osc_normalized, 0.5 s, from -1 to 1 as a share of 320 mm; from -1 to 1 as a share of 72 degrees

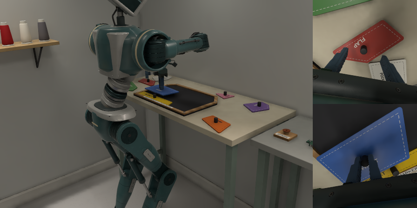R 334 99 52, 0 1 -100, -37 -93 0, 17. L 437 375 55, 0 0 -100, 72 70 0, 75. Base. Camera -720 -1245 575, 56 75 -35, 79 -61 -4

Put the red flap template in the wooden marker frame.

[0.008, -0.002, -0.034, 0.000, 0.000, 0.000, 0.81, -0.009, -0.003, -0.061, 0.000, 0.000, 0.000, 0.41, 0.000, 0.000, 0.000]
